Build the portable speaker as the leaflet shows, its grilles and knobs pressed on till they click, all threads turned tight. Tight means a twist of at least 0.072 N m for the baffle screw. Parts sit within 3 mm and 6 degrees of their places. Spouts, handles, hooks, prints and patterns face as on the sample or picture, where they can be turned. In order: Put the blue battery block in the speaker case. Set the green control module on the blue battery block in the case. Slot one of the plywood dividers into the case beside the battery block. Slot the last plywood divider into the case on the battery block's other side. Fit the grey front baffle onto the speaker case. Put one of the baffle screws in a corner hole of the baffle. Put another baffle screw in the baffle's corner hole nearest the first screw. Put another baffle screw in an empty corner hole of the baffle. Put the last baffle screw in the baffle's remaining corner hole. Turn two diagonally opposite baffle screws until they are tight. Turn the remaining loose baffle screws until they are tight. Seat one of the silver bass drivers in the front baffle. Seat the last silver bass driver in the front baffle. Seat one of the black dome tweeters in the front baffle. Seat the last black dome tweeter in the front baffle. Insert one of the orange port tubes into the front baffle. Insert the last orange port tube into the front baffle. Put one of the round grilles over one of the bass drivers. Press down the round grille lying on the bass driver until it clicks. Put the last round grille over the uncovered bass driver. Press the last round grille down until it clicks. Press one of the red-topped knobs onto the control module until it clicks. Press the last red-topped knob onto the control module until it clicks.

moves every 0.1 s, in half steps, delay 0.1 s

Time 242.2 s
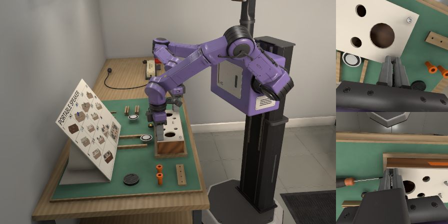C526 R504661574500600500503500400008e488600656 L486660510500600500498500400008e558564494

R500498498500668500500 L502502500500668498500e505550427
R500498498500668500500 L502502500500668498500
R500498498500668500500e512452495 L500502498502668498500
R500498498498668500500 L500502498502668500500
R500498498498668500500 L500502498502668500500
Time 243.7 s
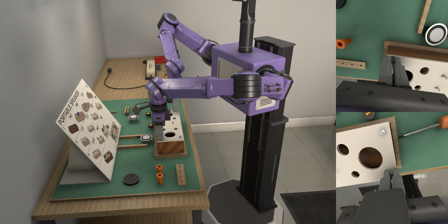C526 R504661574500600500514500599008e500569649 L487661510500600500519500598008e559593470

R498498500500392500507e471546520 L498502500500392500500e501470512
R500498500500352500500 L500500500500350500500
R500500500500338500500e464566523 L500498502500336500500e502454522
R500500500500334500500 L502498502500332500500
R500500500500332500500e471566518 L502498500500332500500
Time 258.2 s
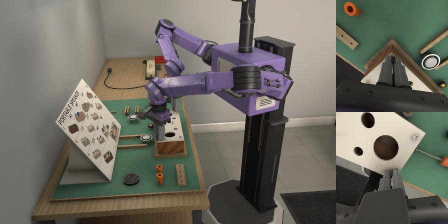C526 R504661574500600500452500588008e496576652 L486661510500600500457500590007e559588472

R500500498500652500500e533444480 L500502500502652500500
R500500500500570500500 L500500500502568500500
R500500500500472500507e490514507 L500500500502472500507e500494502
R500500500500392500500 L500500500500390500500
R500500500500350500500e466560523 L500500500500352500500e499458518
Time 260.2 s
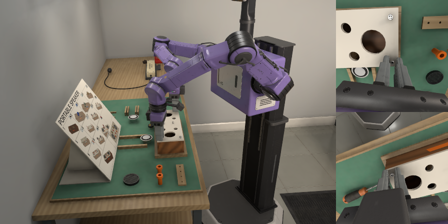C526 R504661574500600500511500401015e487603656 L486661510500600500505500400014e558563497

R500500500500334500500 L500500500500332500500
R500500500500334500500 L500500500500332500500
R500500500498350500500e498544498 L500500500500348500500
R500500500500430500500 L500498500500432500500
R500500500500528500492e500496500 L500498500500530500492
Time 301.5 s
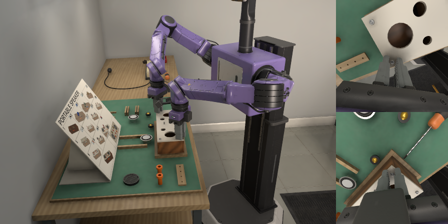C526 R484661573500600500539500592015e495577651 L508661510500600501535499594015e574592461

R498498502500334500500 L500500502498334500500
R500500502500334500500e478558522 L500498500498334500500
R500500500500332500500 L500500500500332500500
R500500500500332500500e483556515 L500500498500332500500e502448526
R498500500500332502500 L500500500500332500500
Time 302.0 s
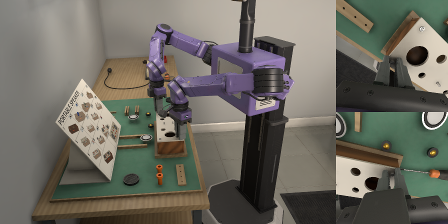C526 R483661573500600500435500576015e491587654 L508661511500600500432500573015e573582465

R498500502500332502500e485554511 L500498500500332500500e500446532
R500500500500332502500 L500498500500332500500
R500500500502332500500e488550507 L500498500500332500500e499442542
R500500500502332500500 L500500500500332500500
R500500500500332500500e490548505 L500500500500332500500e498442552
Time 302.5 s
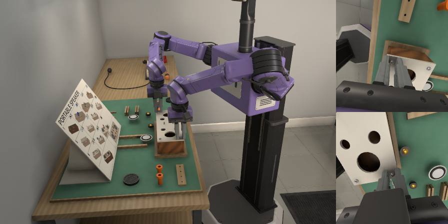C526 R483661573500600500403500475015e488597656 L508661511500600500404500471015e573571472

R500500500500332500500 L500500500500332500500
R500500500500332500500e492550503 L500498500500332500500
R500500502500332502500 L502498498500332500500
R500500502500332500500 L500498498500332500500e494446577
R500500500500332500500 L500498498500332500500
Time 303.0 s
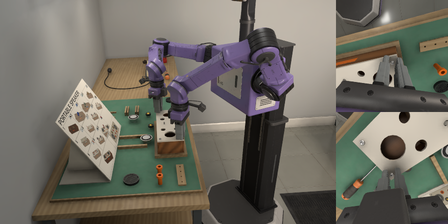C526 R483661573500600500480500402015e487605657 L508661511500600500484500401015e573559485

R500500500500332500500e496548500 L500498500500332500500
R500500500500332500500 L500500500500332500500e493460591
R500500500500350500500 L500500500500350500500
R500500500500432500500 L500500500500432500500
R500500500498528500492 L500498500500530500491
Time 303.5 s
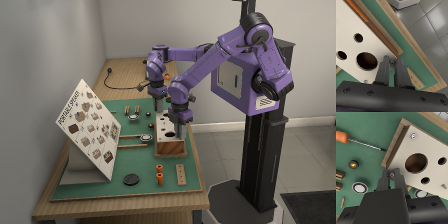C526 R483661573500600500572500431015e487613656 L508661511500600500576500435015e571552501

R500500498498608500500e502468504 L500500498500610500500e505526435
R500500498500650500500 L500500498500650500500
R500500498500664500500e502460500 L500500498500662500500
R500500498500668500497 L500500498500666500497
R500500498500668500500e504460498 L500500500500668500500e506558413
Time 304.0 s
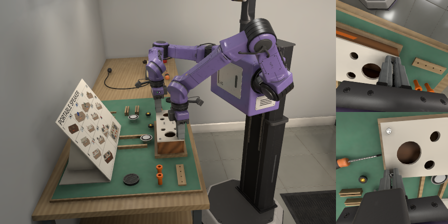C526 R483661573500600500495500400007e487606657 L508661511500600499499499400007e572558487

R500500500500668500500 L500500500502668500500
R500500498500668500500e506458498 L500500500502668500500
R500500498500668500500 L500500500502666500500
R500500498500668500500e508456493 L500500500500666500500e502566440
R500500498500668500500 L500500500500668500500
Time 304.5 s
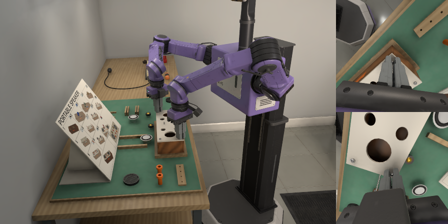C526 R483661573500600500408500461007e488598656 L508661511500600500410500457007e573570473

R500500498500668500500e510454493 L500500500500668500500
R500500498498668500500 L500500500502668498500
R500500498498668500500e511458491 L500500500502668498500
R500500498498668500500 L500500500502668498500
R500500498500668500500e515452487 L500500500502668500500e500558470
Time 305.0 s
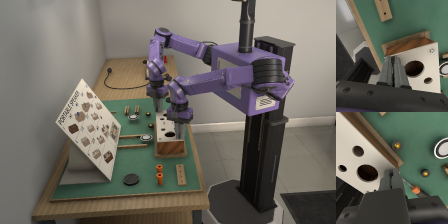C526 R483661573500600500424500565007e490589655 L507661511500600500422500562007e573581465

R500500498500668500500 L502500500500668500500
R500500498500668500500e519448483 L502500500500668500500
R500500498500668500500 L502500500500668500500
R500500498498668500500e524446478 L502500500502668500500e501552482
R500500498500652500500 L502500500502650500500
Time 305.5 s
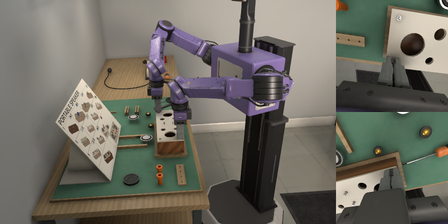C526 R483661573500600500525500597007e494578651 L507661511500600499521501598007e573590461

R500500500500570500500e509480491 L502500498502568500500
R500500500500474500508 L502500498500472500508
R500500500500392502500e479542520 L502500498500392500500e501472510
R500502500500352502500 L500500500500350500500
R500500500500336500500e476560524 L500500500500336500500
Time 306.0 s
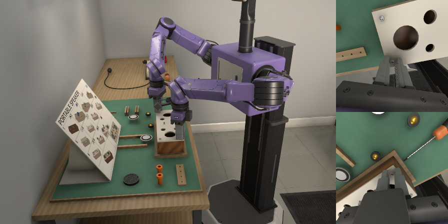C526 R483661573500600500518500598015e494579652 L508661510500600500514500599015e574590461

R500500500500334500500 L500500500500332500500
R500500500500332500500e479558518 L500500500500332500500e500450522
R500500500500332500500 L500498500500332500500
R500500500500332500500e485552513 L500498500500332500500
R498500500500332500500 L500498500500332500500
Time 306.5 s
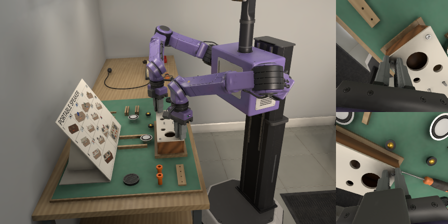C526 R483661573500600500420500560015e490589655 L508661511500600500417500556015e574580466

R498500500500332500500e489552511 L500500500500332500500e499446536
R500500500500332502500 L500500500500332500500
R500500502500332502500e490548507 L500500500500332500500
R500500500500332500500 L500498500500332500500
R500500500500332500500e492548505 L500498500500332500500e496440556
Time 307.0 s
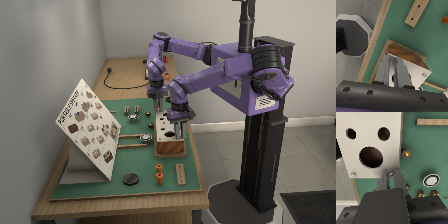C526 R483661573500600500411500454015e488598656 L508661511500600500413500450015e573569474

R500500500500332500500 L500498500500332500500
R500500500500332500500e494548504 L500500500500332500500
R500500500500332502500 L500500498500332500500
R500500500500332502500e496546502 L500500500500332500500
R500500500500332502500 L500498500500332500500e494452585
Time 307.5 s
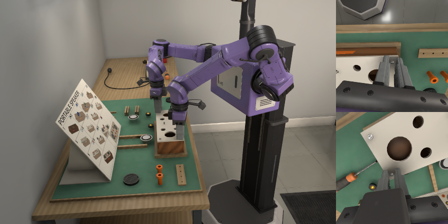C526 R483661573500600500502500400015e487607657 L507661511500600500507500400015e572558488

R500500500500332500500 L500498500500332500500
R500500500500332500500e498548498 L500500498500332500500e495472563
R500500500500332500500 L500500498500334500500e491468593
R500500500500340500500 L500498498500342500500
R500500500500382500500 L500498498498382500500
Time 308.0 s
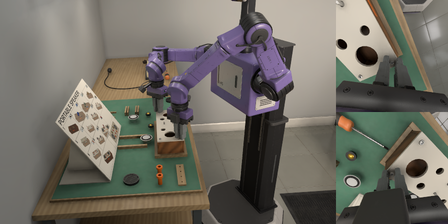C526 R483661573500600500591500458015e487616656 L508661511501600500592500462015e570551504

R500500502
hold
hold
hold
hold
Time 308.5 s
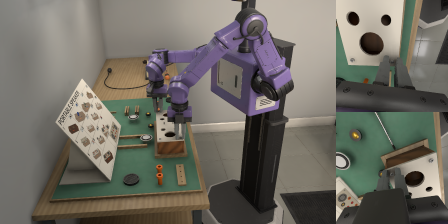C526 R483661573500600500599500486015e487617656 L507661510500600500600500491015e570550511

R500500500500548500485e500492502 L500500502500550500485e505506464
R500500500500598500500 L500500502500598500500
R500500500500640500500e500468506 L502502500502642500500
R500500500500658500500 L502502500502660500500
R500500500500664500500e500462502 L502502500502666500500
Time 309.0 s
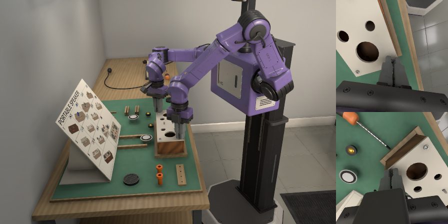C526 R483661573500600500575500434007e487613657 L507661511500600499578500437007e571552501

R502500500500666500500 L502502500502668500500e509544403
R502500500500666500500 L502502500502670500500
R502500500500666500500 L502502500500670498500e511562407
R502500498500666500500 L502502500500670500500
R502500498500666500500 L502502500500668500500
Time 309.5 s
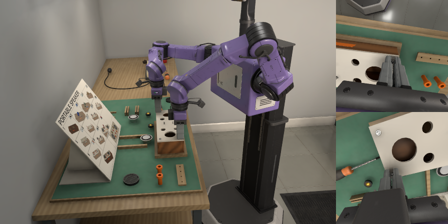C526 R483661573500600500464500407007e487606657 L507661511500600499467499405007e573561483

R502500498500666500500e506452496 L502502500502668500500e505564427
R502500498500666498500 L502502498502668498500
R502500498498666498500e508458495 L502502498502670498500e501568438
R502500498498666500500 L502502498500670500500
R500500498500666500500e510458493 L502502498500670500500e502566450
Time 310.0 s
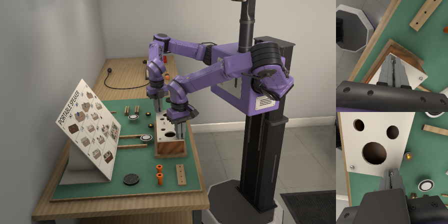C526 R483661573500600500402500479007e489596656 L507661511500600500403500477007e573572471

R500500498500666500500 L502502498500668500500
R500500498500666500500e511456489 L500502498500668500500
R500500498498662500500 L500502498500666500500
R500500498498642500500e511460491 L500502498500646500500
R500500498500618500500 L500502498500620500500e499542480
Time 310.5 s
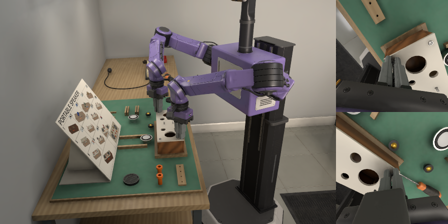C526 R483661573499600500435500576007e491587654 L507661511500600500434500575007e574583464

R502500500500588498500 L502502500500588500500
R502500500500564500500 L502502500500564500500
R502500498500548500500 L500502500500550500500
R502500498500540500500 L500502498500540500500
R502500498500528500500 L500502498500528500500
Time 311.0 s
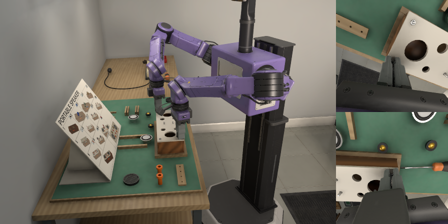C526 R483661573500600500476500597007e492583653 L508661511500600500476500597007e574587462

hold
L500502498500508500500
R500500498
hold
hold
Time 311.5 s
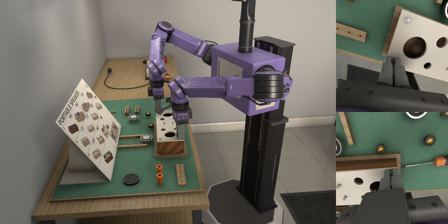C526 R483661573499600500483500599007e493582653 L508661511500600500483500598007e574588462

R500500498500500500511 L500502500500500500511
hold
L500500500
hold
hold
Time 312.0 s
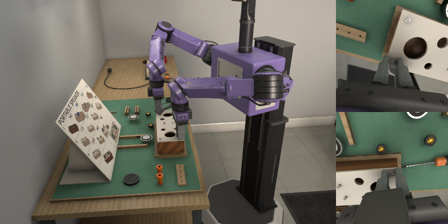C526 R483661573500600500483500599018e493582652 L508661511500600500483500598018e574588462

hold
R500498500 L500496500
R498484500e501502508 L498482502
R492470505 L490462507500498500500
R471464512498498500500 L468442522500490500500
R444470524500494500500 L439428539500482500500
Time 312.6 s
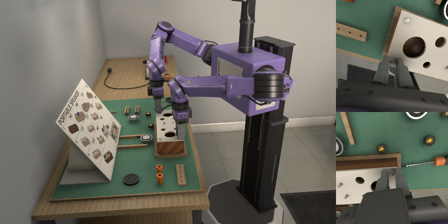C526 R483659573499600500483500599018e493582654 L507658511500600500482500598018e573586463

R411486539500490498500 L406428561500472500500e421460574
R383506549500486498540 L381436577500464500540e403468593
R372526556500484500540 L366462588500460500540
R372542554500484500540 L362494590500458500540
R391554548500486502500e484548507 L376542583500462500500
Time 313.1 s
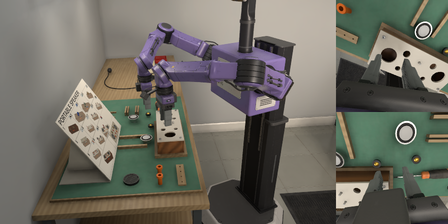C526 R464658580500600500475501597069e492587658 L488646523500600500463500593069e555580481

R412562537e484548501 L395582570500468502500
R444558524500494502500 L425610550500476502500
R467550512 L452614530
R486532505 L477598516
L490574505
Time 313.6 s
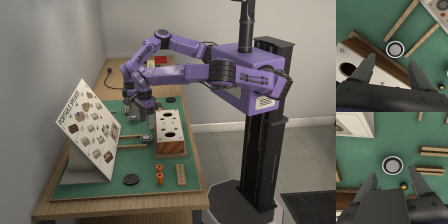C526 R450668586500600500470501595070e490594658 L470662534501600500447501584070e541590495

L498548500500498502500
hold
R500500500 L500510500
hold
hold
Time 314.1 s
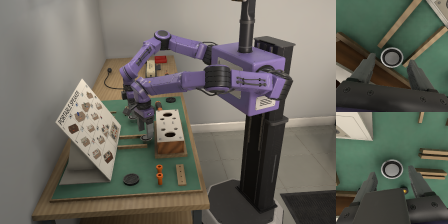C526 R450670586500600500470500595070e490594658 L470669535500600500446500584070e540592495

hold
L500512500
L502524500e498518494
L502534500
L502532500
L500522500
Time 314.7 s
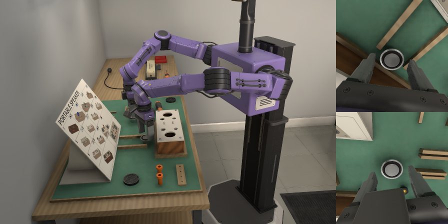C526 R450670586500600500470500595070e490594658 L470674535500600500446500584070e540595495

L500512500500500502477
hold
hold
hold
L500496500
L500478500500500500492
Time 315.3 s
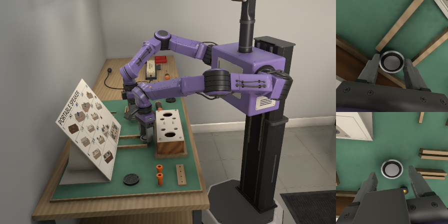C526 R450670586500600500470500595070e490594658 L470675535500600500446500584052e540596495

L502450500
L508408495
L517376491
L538358477e546424469
L561362463500500498500e564424449
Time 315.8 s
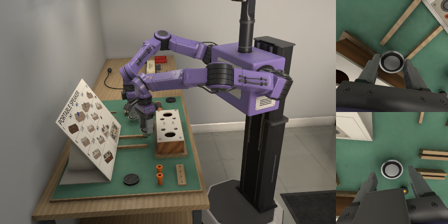C526 R450670586500600500470500595070e490594658 L472659534499600500446500584052e544587493

L590398445
L611442432
L615494431
L604530438
L577548456
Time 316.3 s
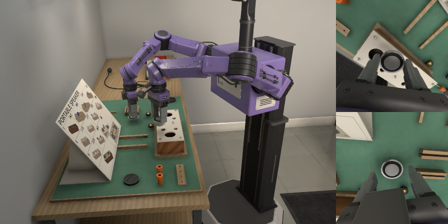C526 R450670586500600500470500595070e489594658 L490648523499600500446500584052e560577478

L548550470
L525534486
hold
hold
L502502500
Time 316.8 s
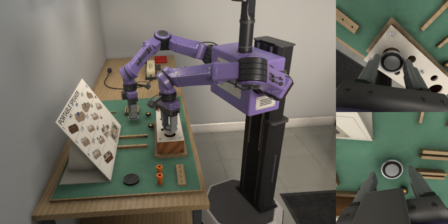C526 R450670586500600500470500595070e490594658 L497654519500600500446500584052e564579473

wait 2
L500502500
L500506500e500510494
L502510500
L502514500
L500514500
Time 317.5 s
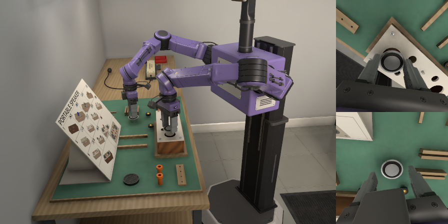C526 R450670586500600500470500595070e490594658 L497655519500600500446500584052e563581472

L500514500
L500514500
L500516500
L500516500
L500516500
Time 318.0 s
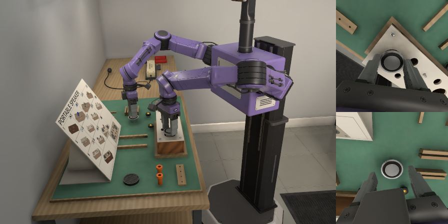C526 R450670586500600500470500595070e490594658 L497658519500600500446500584052e563582472

L500514500
L502514500
L502512500
hold
hold
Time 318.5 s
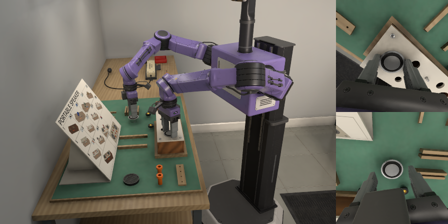C526 R450670586500600500470500595070e490594658 L497661519500600500446500584052e562583472

hold
hold
R500512500 L500504500500500500510
R500524500 L500504500500500500509
R500532500
R500532498 L500500498
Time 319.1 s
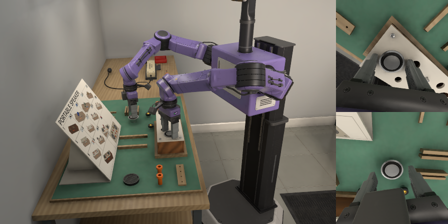C526 R450671586500600500470500595070e489595657 L497661519500600500446500584061e562583472

R500522498 L498480496
R500512498500500500477 L491454493
L471430484
L454420475
L448438472
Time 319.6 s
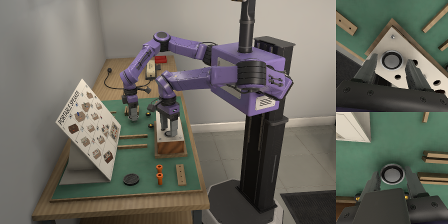C526 R450675586500600500470500595053e489596657 L495655517500600500446500584061e563580473

L452462471
R500500500500500500492 L468484480
R500496500
R502480500
R506458498e504486504
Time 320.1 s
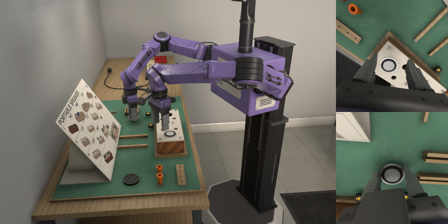C526 R450675586500600500470500595053e489596657 L487648513500600500446500584061e561579475

R521428488e511472507 L500500500e500506496
R545406479e512462505
R574400464
R601404452
R620418441
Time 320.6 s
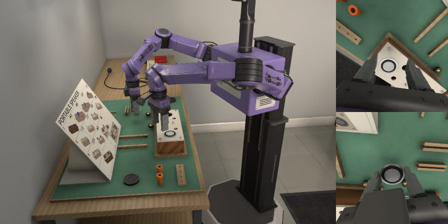C526 R457661583499600499470500595053e491589658 L487648513500600500446500584061e561580475

R633434434502498498500e516444471
R639454432e513448463
R639472434e509458455
R626494441
R607510450
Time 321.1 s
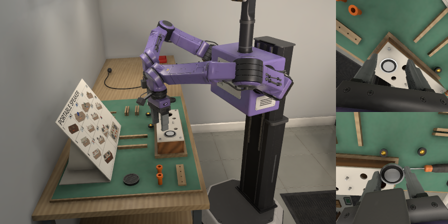C526 R484650569500600500469500595053e494579651 L487648513500600500446500584061e561580475

R576526464
R546530477
R523526488
hold
hold
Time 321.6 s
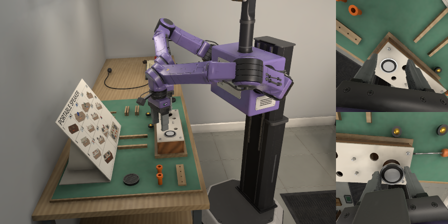C526 R494654565500600500469500595053e494577646 L487648513500600500446500584061e561580475

hold
hold
hold
R500504500
R500508500
R500512500
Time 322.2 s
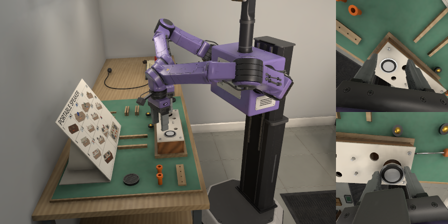C526 R494655564500600500469500595053e494577645 L487648513500600500446500584061e561580475

R500514500
R500516500
R500516500e494512500
R500516500
R500514500
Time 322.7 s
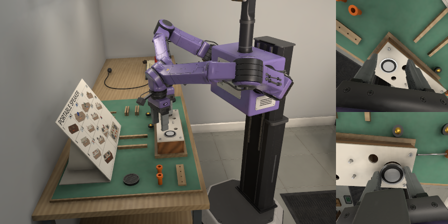C526 R494658564500600500469500595053e493579645 L487648513500600500446500584061e561580475

R500514500
R500514500
R500516500
R500514502
R500510502
